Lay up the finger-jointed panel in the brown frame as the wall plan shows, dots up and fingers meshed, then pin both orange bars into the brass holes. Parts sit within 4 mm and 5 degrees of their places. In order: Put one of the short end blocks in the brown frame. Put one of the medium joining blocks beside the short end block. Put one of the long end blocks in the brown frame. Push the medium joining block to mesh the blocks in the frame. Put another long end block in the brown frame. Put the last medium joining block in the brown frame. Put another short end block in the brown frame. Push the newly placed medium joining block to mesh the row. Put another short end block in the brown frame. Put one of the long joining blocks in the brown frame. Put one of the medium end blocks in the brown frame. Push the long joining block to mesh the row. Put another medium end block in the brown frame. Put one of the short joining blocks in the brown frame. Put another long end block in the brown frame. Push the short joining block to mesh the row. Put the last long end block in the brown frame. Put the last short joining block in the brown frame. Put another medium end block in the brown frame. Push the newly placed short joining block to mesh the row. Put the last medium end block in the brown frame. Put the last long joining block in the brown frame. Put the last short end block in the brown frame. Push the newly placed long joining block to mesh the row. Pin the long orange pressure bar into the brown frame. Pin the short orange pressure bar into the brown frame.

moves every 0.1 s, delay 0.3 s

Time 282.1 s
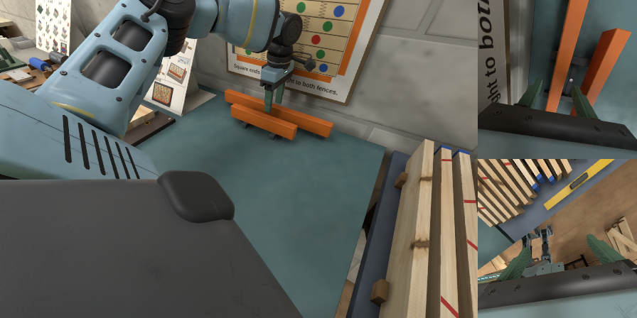C544 R578526188500600500555500416110e555489117 L529589398500600500441500420050e469519352 E557544

hold
hold
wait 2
L500489500
L500476500
L500461499e500483494
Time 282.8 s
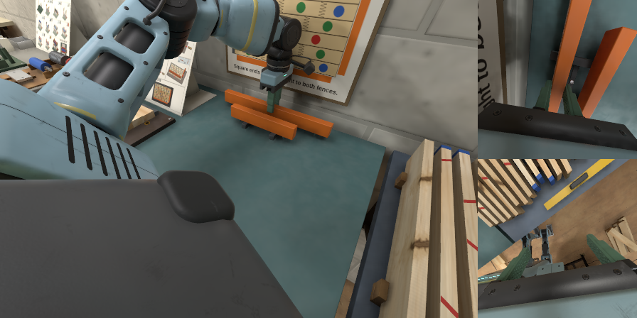C544 R578526188500600500555500416110e555489117 L529589398500600500441500420023e469520353 E557544

L498453497e499480493
L492456493e489480494
L484468487e476483496
L470484477e456485497
L458495469e440491497
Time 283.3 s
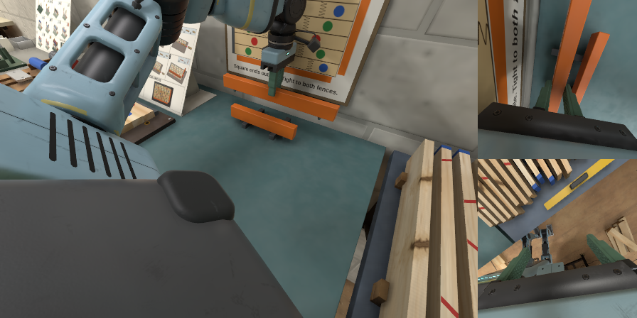C544 R578526188500600500555500416110e554489117 L528571397500600500441500420023e466512350 E557544

L451500465499500499500e432502497
L449502465e433513496
L453503470
L456504474
L465503480498501500500e459541499
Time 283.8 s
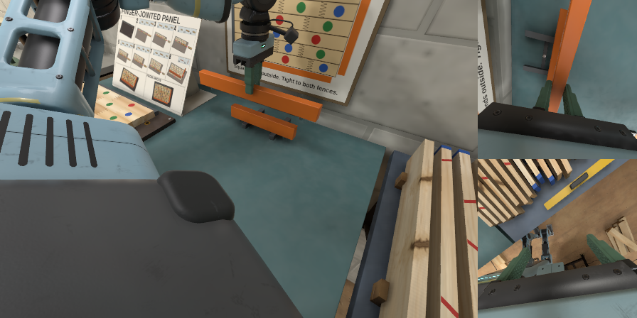C544 R578526188500600500555500416110e555489117 L505567382500600501441501419023e435510348 E557544

L479502489e477533501
L489501496499500501500e492520502
L493500498
L494499498
L493499497
